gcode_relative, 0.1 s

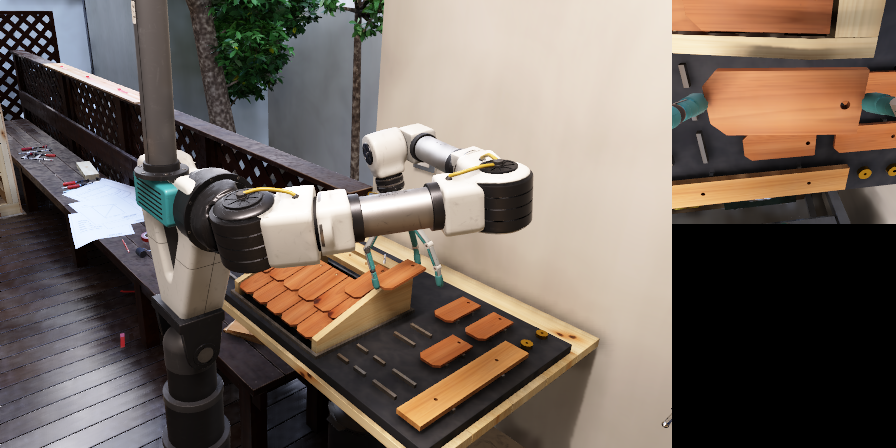R 461 -162 184, 13 -25 -96, 85 -47 24, 147, tips 0 -77 199, 67 39 199, -75 43 199. Base. Camera -375 -882 764, 60 70 -39, 77 -64 3

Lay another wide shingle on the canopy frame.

G91 G1 X-4.6 Y21.4 Z0.4 A0.1 B-1.6 C0.0 S132.3
